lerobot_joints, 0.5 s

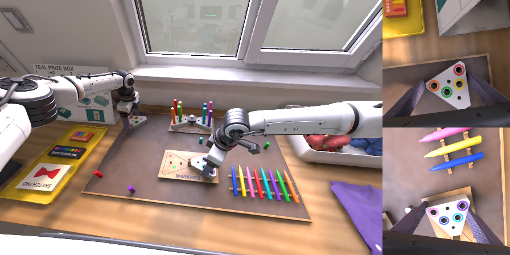R joints 91 28 -107 110 -99 65 -161, 406 -44 42, 7 16 -98, -91 41 0, 95. L joints 89 28 -115 43 99 -75 -75, 616 372 28, 0 17 -99, 100 0 0, 112. Torso joints 318. Base. Camera 149 8 527, 68 6 -73, 9 -100 0
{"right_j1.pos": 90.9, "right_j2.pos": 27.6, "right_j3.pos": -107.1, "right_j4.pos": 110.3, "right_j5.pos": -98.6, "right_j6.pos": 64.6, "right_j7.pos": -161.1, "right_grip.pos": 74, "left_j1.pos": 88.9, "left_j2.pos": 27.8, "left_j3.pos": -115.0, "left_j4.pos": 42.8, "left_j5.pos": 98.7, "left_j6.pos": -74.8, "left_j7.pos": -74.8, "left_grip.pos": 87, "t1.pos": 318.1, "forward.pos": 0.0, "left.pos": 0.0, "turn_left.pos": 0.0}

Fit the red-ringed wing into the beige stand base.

{"right_j1.pos": 90.9, "right_j2.pos": 27.6, "right_j3.pos": -107.1, "right_j4.pos": 110.3, "right_j5.pos": -98.6, "right_j6.pos": 64.6, "right_j7.pos": -161.1, "right_grip.pos": 86, "left_j1.pos": 88.9, "left_j2.pos": 27.9, "left_j3.pos": -115.0, "left_j4.pos": 42.8, "left_j5.pos": 98.7, "left_j6.pos": -74.8, "left_j7.pos": -74.8, "left_grip.pos": 65, "t1.pos": 318.1, "forward.pos": -0.1, "left.pos": 0.0, "turn_left.pos": 0.0}
